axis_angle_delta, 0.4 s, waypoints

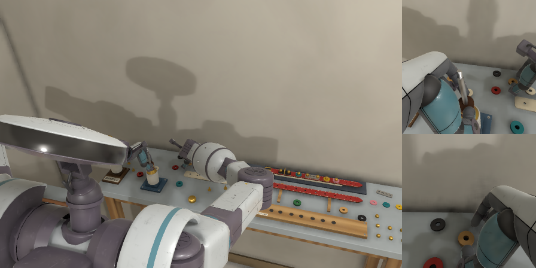R 924 88 831, 15 41 -90, 94 -35 0, 25, tips 24 27 133, 25 89 136, 9 55 93. L 746 204 942, 24 -36 -90, -86 -51 -2, 13, tips 24 -34 133, 26 -80 136, 9 -56 79. Camera -344 -437 1934, 78 28 -57, 29 -95 -7

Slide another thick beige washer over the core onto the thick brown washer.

right position: 0.3 0.9 -1.4; rotation: -0.40 -0.86 -0.32 0.1; gripper: 1.7; thumb: 0.0 0.5 0.0; index: 0.1 -0.8 0.0; middle: 0.0 0.0 0.0
left position: -3.3 3.4 1.3; gripper: 1.7; thumb: 0.0 0.4 0.0; index: 0.0 -0.4 0.0; middle: 0.0 0.0 0.2
